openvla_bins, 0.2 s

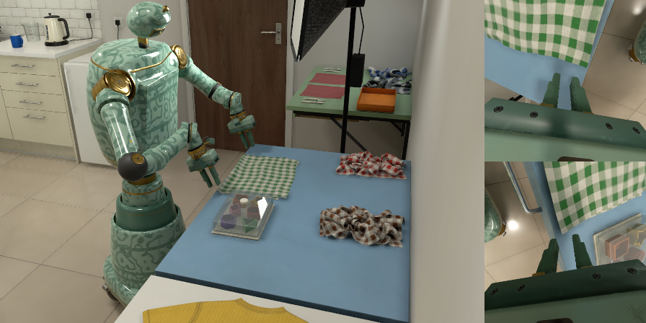R -106 79 1740, 41 86 29, 86 -26 -45, 25. L 32 -74 2058, 36 89 29, -88 21 42, 19. Base. Camera 1638, -2 -90 -43

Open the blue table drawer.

115 125 140 134 137 111 62 133 118 124 128 128 128 43 128 128 128
